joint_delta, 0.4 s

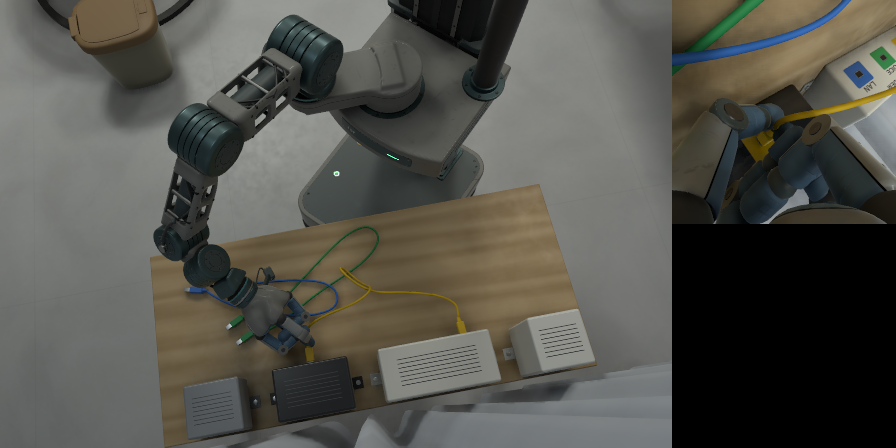R joints 43 -43 68 81 -63 17 -64, 588 173 50, -3 85 -52, -3 52 85, 0, tips 0 -14 159, -24 0 96, 0 1 149, 13 0 127. Torso joints 562. Base. Camera 632 345 1211, -23 -23 -95, -59 81 -5

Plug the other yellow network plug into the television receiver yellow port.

R467529526453495503519500t500509494i500500502m500491496r501500499 B500500500
